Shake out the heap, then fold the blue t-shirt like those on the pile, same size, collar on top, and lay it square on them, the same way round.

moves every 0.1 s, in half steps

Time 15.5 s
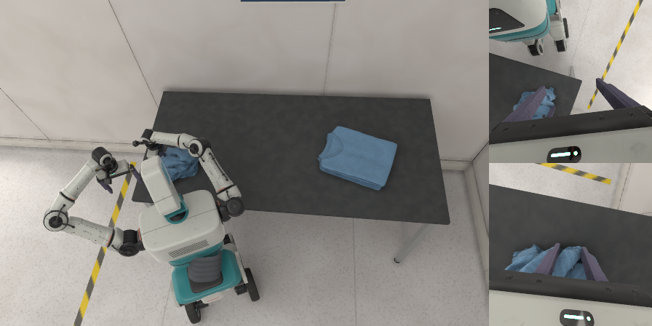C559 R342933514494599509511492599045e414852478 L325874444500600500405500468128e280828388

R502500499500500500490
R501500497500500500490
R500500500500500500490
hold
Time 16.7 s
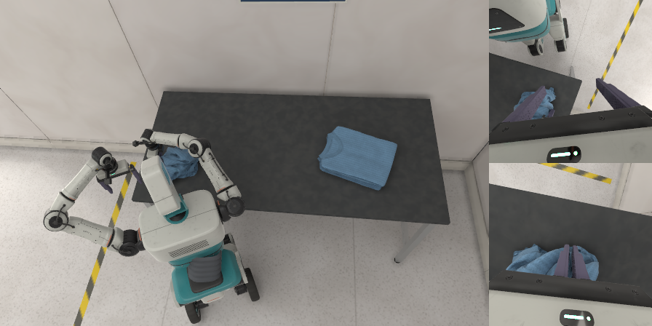C559 R342933514494599509511492599009e413852478 L325874444500600500405500468128e280828388

hold
hold
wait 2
R501474502
R503450501
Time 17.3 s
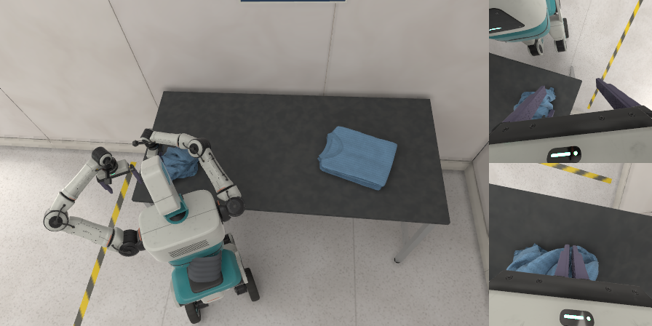C559 R342931514494599508511492599007e414852478 L325874444500600500405500468128e280828388

R504438499
R506440498498500501500
R510440501
R512440499499500503500
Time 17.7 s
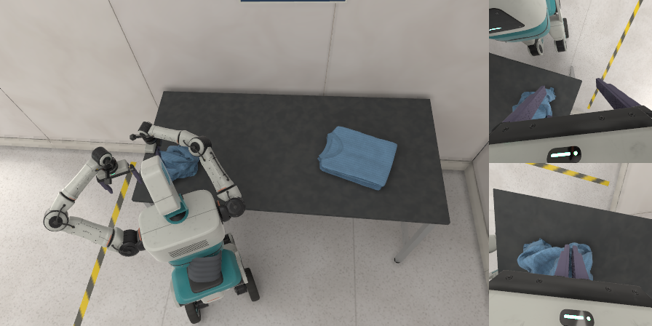C559 R343918514493599508511493599007e416846477 L325874444500600500405500468128e280828388

R512438499504504509500
R512438499508506516500
R516436502509508518500
R517436501509508521500
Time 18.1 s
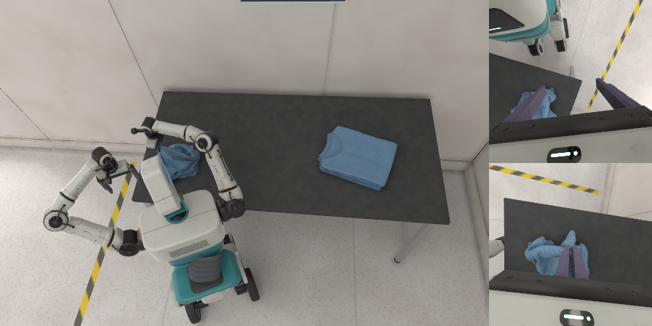C559 R346904514484598514516489598007e427836476 L325874444500600500405500468128e280828388

R522436500509508521500
R526436499508508519500e571458484
R531436499508508519500e570460480
R533436499509508521500
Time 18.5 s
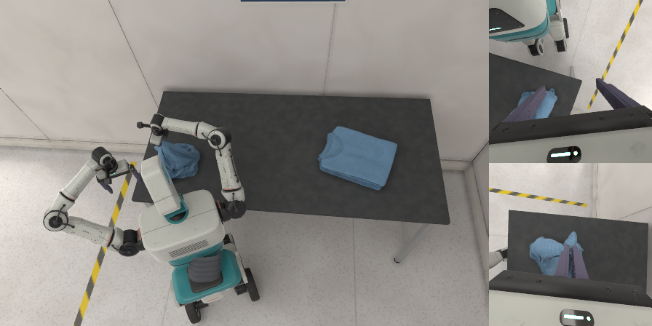C559 R352889514470593522524485596007e443827472 L325874444500600500405500468128e280828388

R536434500509508521500
R536438500508508519500
R523462499
R506488498501502502500
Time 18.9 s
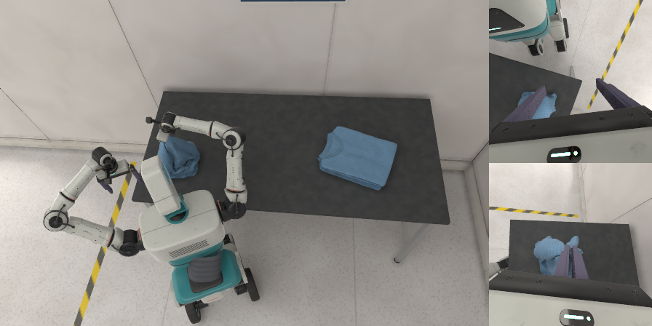C559 R359877514459586529531483594007e457823469 L326874444500600500405500468128e280828388

R498500501
hold
hold
hold
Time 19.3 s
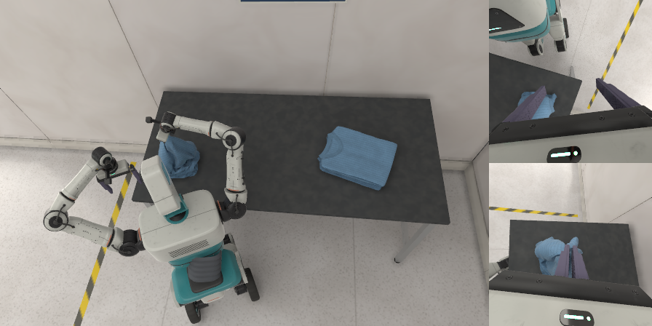C559 R359877514459587530532483593007e457823468 L325874444500600500405500468128e280828388

hold
hold
hold
hold
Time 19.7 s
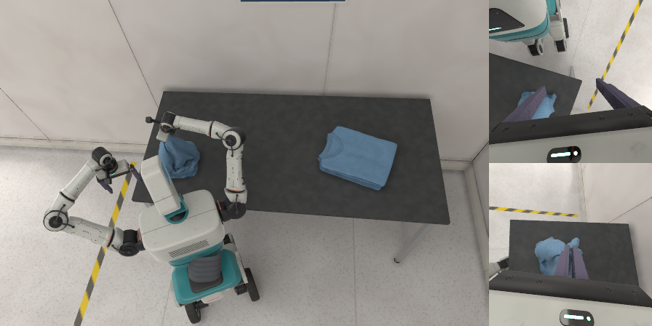C559 R359877514460587529531483593007e457823468 L325874444500600500405500468128e280828388

hold
hold
hold
hold
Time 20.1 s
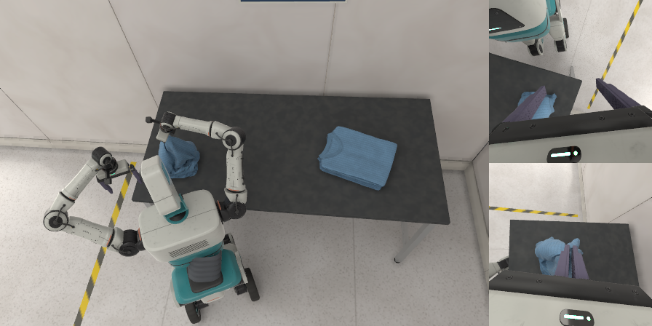C559 R359877514460587529531483593007e457823468 L325874444500600500405500468128e280828388

hold
hold
hold
hold
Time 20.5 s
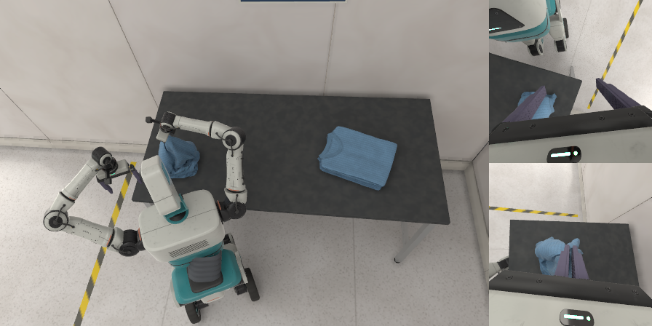C559 R359877514460587529531483593007e457823468 L325874444500600500405500468128e280828388

B500500493
B501500480
R503500501 B503500465
L501500502 B504500451
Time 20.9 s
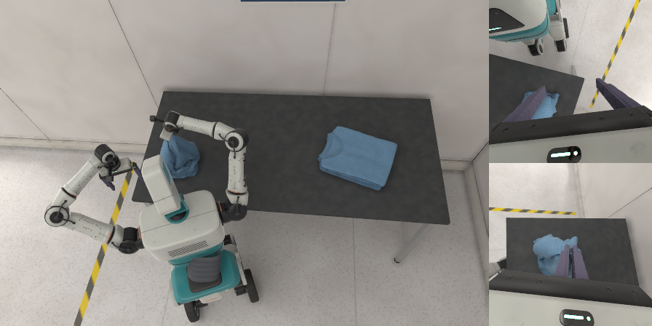C559 R366877516461587532537483591007e461823465 L329874449500600500404500474128e281828395

R503500501 B504500441
L503500501 B505500434
B505499432
B505499434
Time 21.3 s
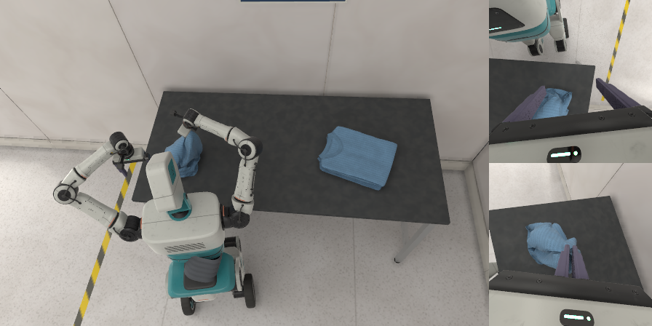C559 R392877522468587539554483582007e476823453 L342874463500600500400500493128e284828420

B504500439
B504500448
B503500461
L498500501 B502500476
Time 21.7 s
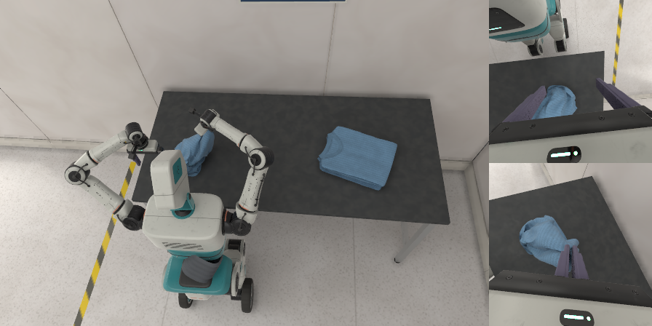C559 R414877523475586543567483573007e485823442 L355874473500600500400500509128e291828440

L497500499
R496498501
hold
R500500500
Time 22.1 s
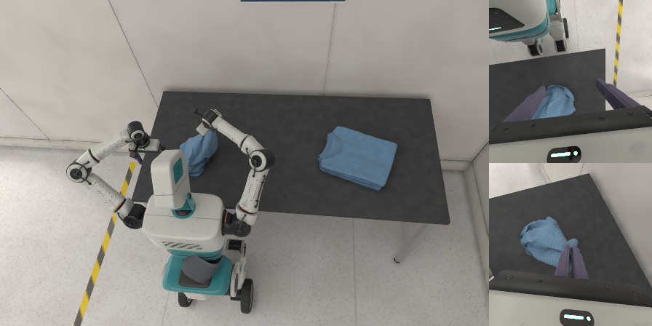C559 R415877523476587544568483572007e485823441 L356874474500600500401500511128e292828442

hold
hold
R500500500
hold
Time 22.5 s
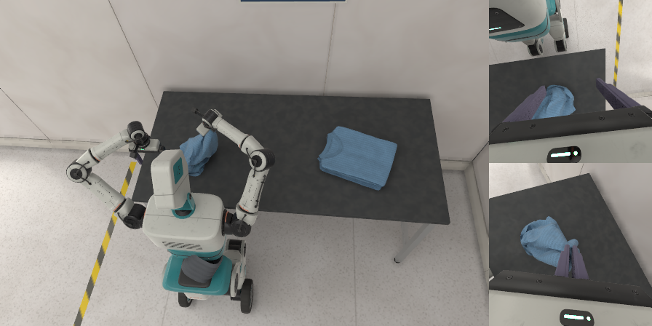C559 R416877523476587544568483572007e486823441 L356874474500600500401500511128e292828442

hold
hold
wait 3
R500498500 L500498500
R500490500e500490500 L500490500e500490500
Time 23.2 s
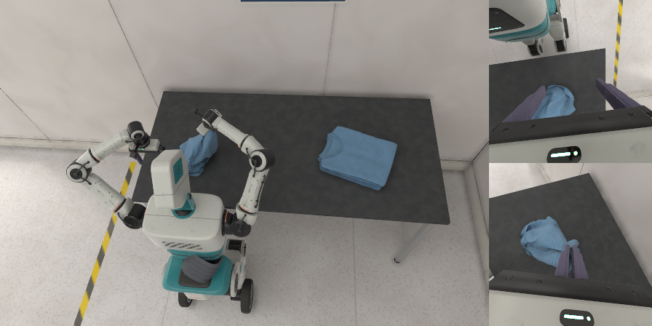C559 R416877523476587544568483571007e486823441 L356874474500600500401500511128e292828442

R500476500e500474500 L500476500e500476500
R500460500e500462500 L500462500e500462500
R500450500e499458498 L500452500e502456499
R500450500e499458498 L500450500e503456501
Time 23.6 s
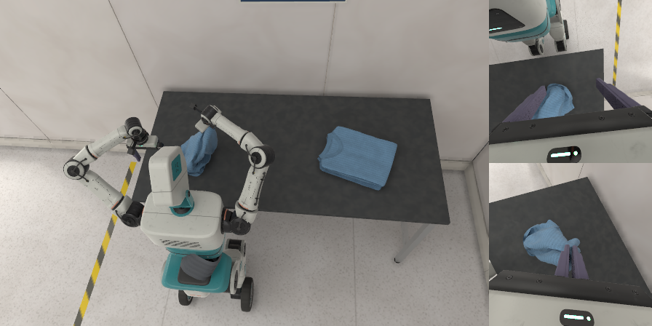C559 R416869523476587544568483572007e485815441 L356866474500600500401500511128e292820441

R500454500e499458498 L500454500e501458502
R500460500e500458500 L500460500e500460500
R502462499e500460500 L500462500e500460500
R502460499e500460500 L500462500e500460500
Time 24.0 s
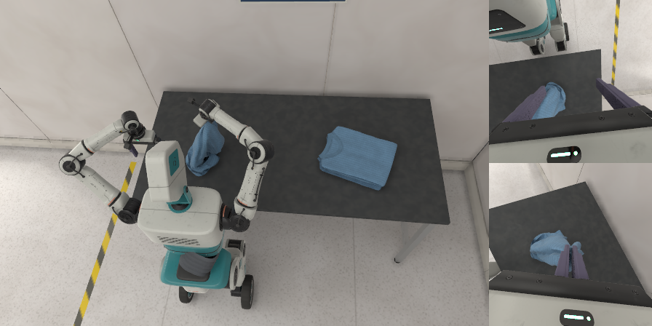C559 R416859523476587544568483572007e485806441 L356856474500600500401500511128e292811442

R500458500e500460500 L500460500e500460500
R500466500e501462502 L499466498e497462499
R500480500e503468501 L499480498e496470501
L500494500
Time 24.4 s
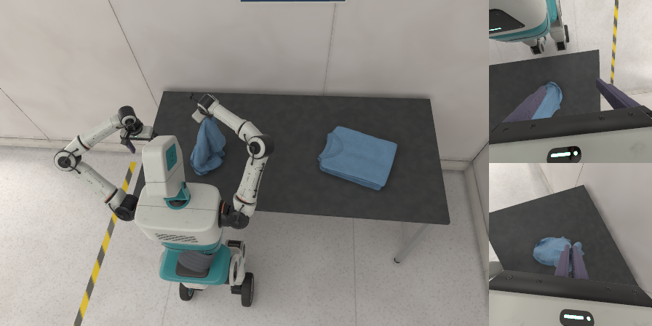C559 R416852523476587544568483572007e486798441 L356849474500600500401500511128e292803442

hold
R500500500
hold
hold
hold
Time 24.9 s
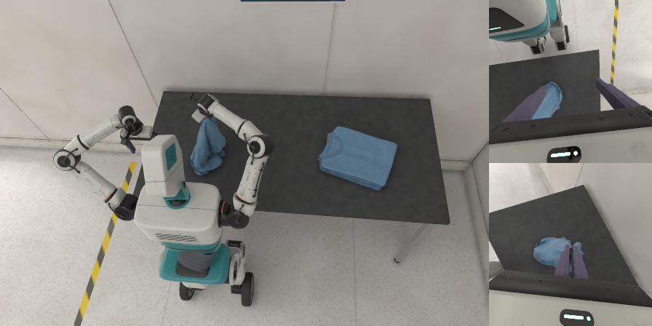C559 R416852523476587544568483572007e486798441 L356849474500600500401500511128e292803442

hold
hold
R501464497506500508500
R502428496511498517500
R504412495513496520500
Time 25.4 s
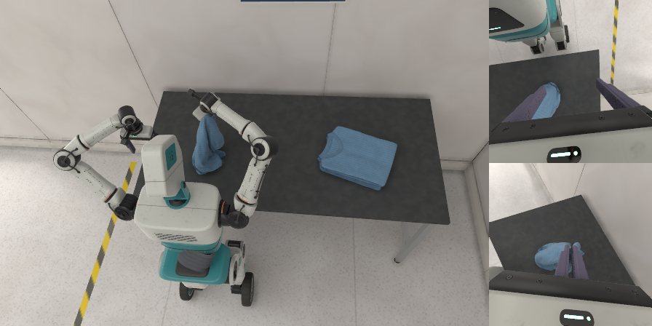C559 R416842522468582548568485571007e489797438 L356849474500600500401500511128e292803442

R502412496513498520500
R501414494513498520500
R502414492513498520500
R503412493513498520500e521498474
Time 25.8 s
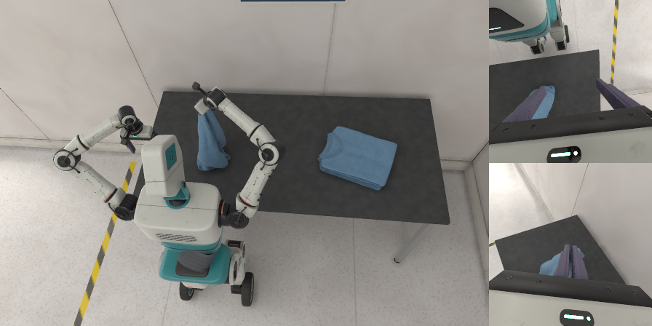C559 R417823521456570555569488571007e496798433 L356849474500600500401500511128e292803442

R502410492513498520500
R502410492513498520500
R503410491513496520500
R502412489513496520500
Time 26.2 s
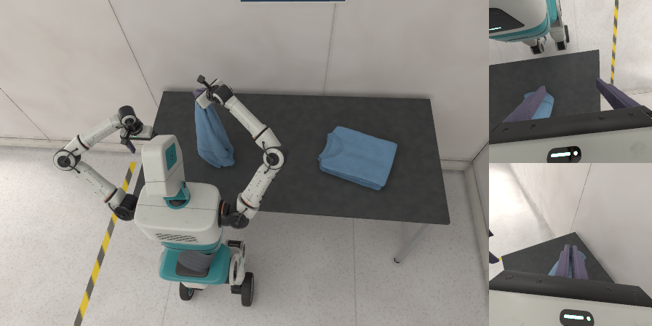C559 R417803519445557561569491572007e500798429 L356849474500600500401500511128e292803442

R502410489513498520500
R502406489515502519500e504492481
R504406488517504518500e499486477
R506406487514504517500
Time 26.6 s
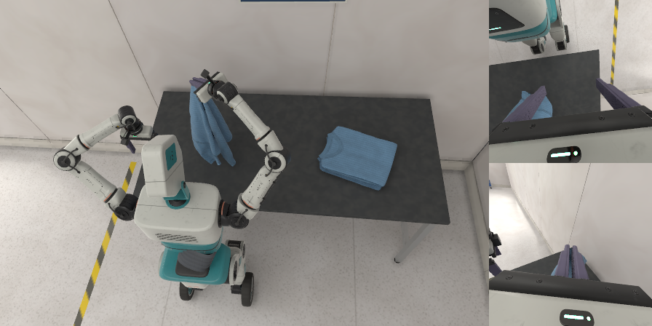C559 R418782516439542567571493570007e501797425 L356849474500600500401500511128e292803442

R506406487514504517500
R503406486517506518500
R503404483517506518500
R505402482515504519500
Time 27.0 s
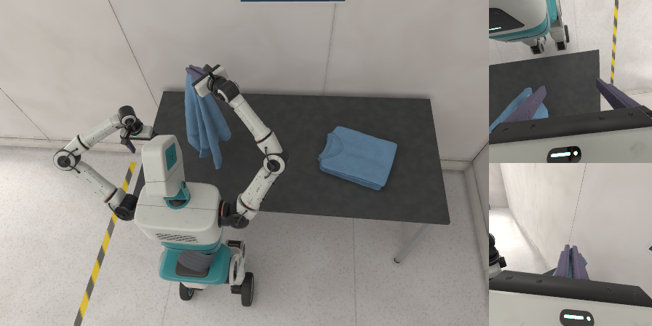C559 R419761513437525573575495566007e499794422 L356849474500600500401500511128e292803442

R505404482515504519500
R504404481515504519500e483482482
R506402479517506518500
R504400478516506516500
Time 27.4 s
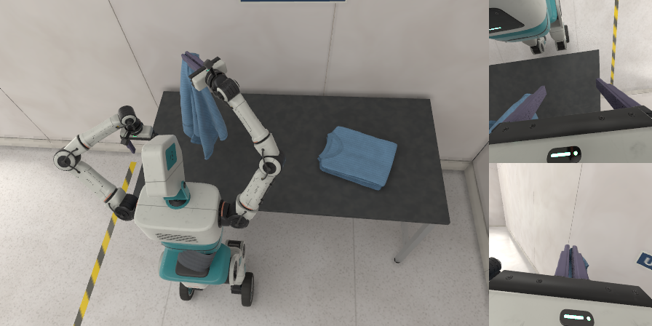C559 R420739508437508577577498563007e496791419 L356849474500600500401500511128e292803442

R504406478514504517500
R502444489509502511500
R502482496
hold
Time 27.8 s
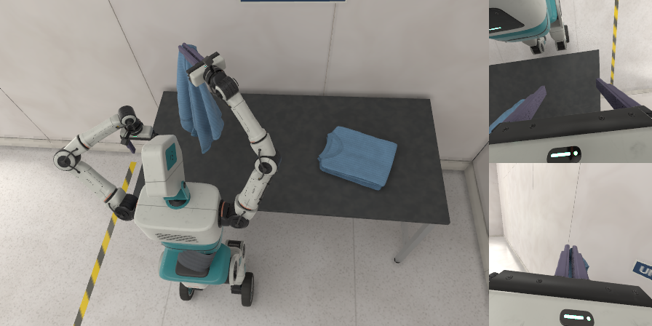C559 R421729506438500578578500562007e492788418 L356849474500600500401500511128e292803442

hold
hold
hold
hold
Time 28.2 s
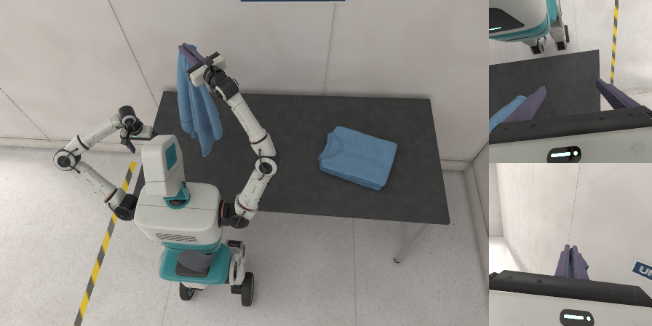C559 R421729506438500578578500562007e492789418 L356849474500600500401500511128e292803442

hold
hold
hold
hold
